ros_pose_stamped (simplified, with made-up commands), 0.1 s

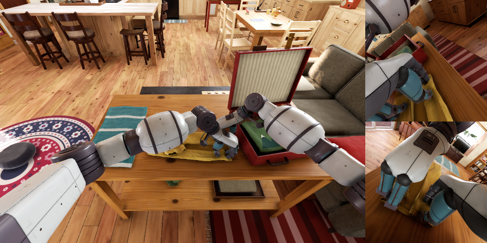R 718 -207 804, 0 2 -100, 6 100 2, 30, tips 21 32 153, 30 83 154, 6 83 154. L 616 -199 804, 1 -2 -100, 4 100 -2, 28, tips 21 -33 153, 30 -82 155, 6 -81 154. Base. Head 0 45. Camera 194 0 1449, 71 0 -71, 0 -100 0
right_pose: {position: {x: 0.7184, y: -0.2066, z: 0.8039}, orientation: {x: -0.030, y: -1.000, z: -0.008, w: 0.000}}
right_gripper: {position: 0.0305}
right_thumb: {thumb_x: 0.0212, thumb_y: 0.0321, thumb_z: 0.1532}
right_index: {index_x: 0.0299, index_y: 0.0830, index_z: 0.1543}
right_middle: {middle_x: 0.0060, middle_y: 0.0829, middle_z: 0.1542}
left_pose: {position: {x: 0.6164, y: -0.1989, z: 0.8040}, orientation: {x: 0.022, y: 1.000, z: -0.009, w: 0.005}}
left_gripper: {position: 0.0277}
left_thumb: {thumb_x: 0.0212, thumb_y: -0.0335, thumb_z: 0.1535}
left_index: {index_x: 0.0298, index_y: -0.0819, index_z: 0.1548}
left_middle: {middle_x: 0.0059, middle_y: -0.0813, middle_z: 0.1543}
base: {forward: 0.0000, left: 0.0000, turn_left: 0.000}
head: {pan: -0.002, tilt: 0.785}

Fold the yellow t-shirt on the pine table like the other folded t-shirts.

right_pose: {position: {x: 0.7194, y: -0.2036, z: 0.8018}, orientation: {x: -0.030, y: -1.000, z: -0.010, w: 0.002}}
right_gripper: {position: 0.0234}
right_thumb: {thumb_x: 0.0212, thumb_y: 0.0361, thumb_z: 0.1532}
right_index: {index_x: 0.0299, index_y: 0.0790, index_z: 0.1543}
right_middle: {middle_x: 0.0060, middle_y: 0.0784, middle_z: 0.1542}
left_pose: {position: {x: 0.6164, y: -0.1957, z: 0.8007}, orientation: {x: 0.023, y: 1.000, z: -0.009, w: 0.004}}
left_gripper: {position: 0.0184}
left_thumb: {thumb_x: 0.0212, thumb_y: -0.0385, thumb_z: 0.1535}
left_index: {index_x: 0.0298, index_y: -0.0758, index_z: 0.1548}
left_middle: {middle_x: 0.0059, middle_y: -0.0763, middle_z: 0.1543}
